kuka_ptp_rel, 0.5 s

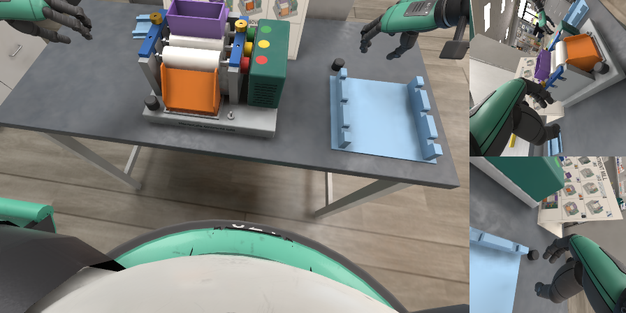R joints 114 57 -125 87 119 -31 -56, 603 -270 934, 31 -15 -94, 44 90 0, 44, tips 15 17 124, 24 77 125, 6 77 125, -10 40 66, -21 39 60. L joints 93 99 -91 102 140 -52 -98, 462 409 1013, 49 -8 -87, -26 93 -24, 37, tips 15 -21 124, 24 -73 126, 6 -74 126, -10 -40 66, -21 -39 59. Torso joints 266. Base. Head 9 60. Camera 107 10 1297, 41 8 -91, 15 -99 -2

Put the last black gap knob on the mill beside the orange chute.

R: PTP_REL {A1 -10.74, A2 -15.51, A3 4.95, A4 -18.14, A5 2.93, A6 1.28, A7 2.02}
R: GRIP(45.8)
R: SET_index({index_x 0.0, index_y 1.2, index_z 0.0})
L: PTP_REL {A1 0.00, A2 0.12, A3 0.08, A4 0.18, A5 -0.06, A6 0.01, A7 0.09}
L: GRIP(37.3)
